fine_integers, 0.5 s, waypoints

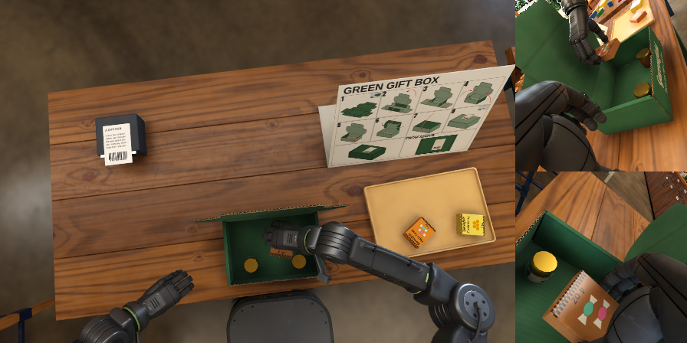R 480 -12 911, -1 0 -100, 23 97 0, 50, tips 12 7 104, 18 70 105, 3 70 105, -10 70 102, -23 67 92. L 388 251 942, 9 -15 -98, -49 85 -18, 52, tips 12 -7 105, 18 -72 105, 4 -72 105, -11 -72 102, -23 -74 92. Base. Camera 518 44 1851, 16 -1 -99, -10 -100 0
48022,-1248,91051,-3550,-31108,57,5009,1208,733,10439,1785,7005,10531,335,6997,10515,-1038,6973,10218,-2344,6718,9170,38818,25140,94234,-8011,29775,-2652,5206,1232,-711,10456,1765,-7163,10540,351,-7191,10548,-1095,-7215,10247,-2339,-7374,9213,0,0,0

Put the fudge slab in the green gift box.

48553,6812,84474,-73,-31412,-66,3523,1215,2631,10175,1765,5958,10449,342,6507,10433,-991,6653,10166,-2372,6679,9173,38811,25189,94215,-8010,29764,-2667,5233,1242,-684,10455,1761,-7181,10539,355,-7208,10551,-1092,-7233,10248,-2321,-7289,9213,-5,3,1
